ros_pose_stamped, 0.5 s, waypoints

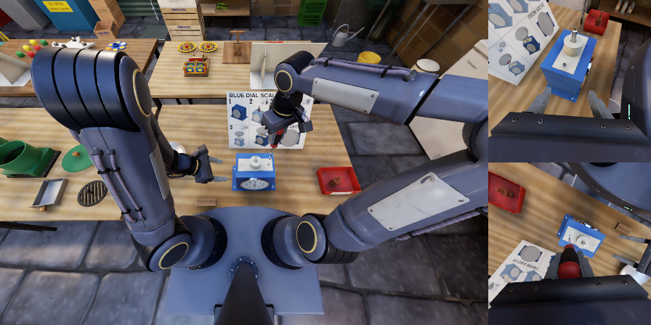R 366 -107 348, -1 1 -100, -49 87 1, 29. L 322 91 186, 21 -66 -72, -95 -30 0, 72. Base. Head 0 62. Camera 37 0 788, 47 0 -88, 0 -100 0
right_pose: {position: {x: 0.3657, y: -0.1070, z: 0.3483}, orientation: {x: 0.256, y: -0.967, z: -0.004, w: 0.002}}
right_gripper: {position: 0.0290}
left_pose: {position: {x: 0.3219, y: 0.0907, z: 0.1856}, orientation: {x: 0.748, y: -0.548, z: 0.302, w: 0.223}}
left_gripper: {position: 0.0722}
base: {forward: 0.0000, left: 0.0000, turn_left: 0.000}
head: {pan: 0.000, tilt: 1.080}

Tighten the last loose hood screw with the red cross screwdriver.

right_pose: {position: {x: 0.3657, y: -0.0707, z: 0.3818}, orientation: {x: 0.707, y: -0.707, z: -0.002, w: 0.002}}
right_gripper: {position: 0.0000}
left_pose: {position: {x: 0.3218, y: 0.0908, z: 0.1853}, orientation: {x: 0.748, y: -0.548, z: 0.301, w: 0.223}}
base: {forward: 0.0001, left: 0.0001, turn_left: 0.000}
head: {pan: 0.001, tilt: 1.078}
